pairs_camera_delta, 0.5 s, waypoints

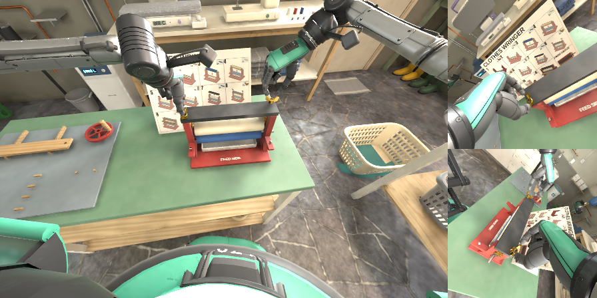R 154 -179 495, 1 56 83, -99 10 -6, 12, tips 15 28 124, 15 66 125, 6 44 74, -10 40 66, -22 39 59. L -120 -122 457, 2 58 81, 12 81 -58, 12, tips 15 -27 124, 15 -66 125, 6 -43 74, -10 -40 66, -21 -39 60. Base. Head 6 50. Camera 545, -1 -58 -82

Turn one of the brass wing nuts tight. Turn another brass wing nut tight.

R: position x=+0 y=+12 z=+17 rotation rx=-0.6 ry=-8.3 rz=-12.4 grip=+1 thumb thumb_x=+1 thumb_y=+0 thumb_z=+0 index index_x=+0 index_y=+0 index_z=+0 middle middle_x=+0 middle_y=+0 middle_z=+0 ring ring_x=+0 ring_y=+0 ring_z=+0 little little_x=+0 little_y=+0 little_z=+0 | L: position x=+0 y=+11 z=+17 rotation rx=+0.0 ry=-9.2 rz=-12.2 grip=-1 thumb thumb_x=-1 thumb_y=+0 thumb_z=+1 index index_x=+0 index_y=+0 index_z=+0 middle middle_x=+0 middle_y=+0 middle_z=+0 ring ring_x=+0 ring_y=+0 ring_z=+0 little little_x=+0 little_y=+0 little_z=-1 | base forward=+0 left=+0 turn_left=+0.0
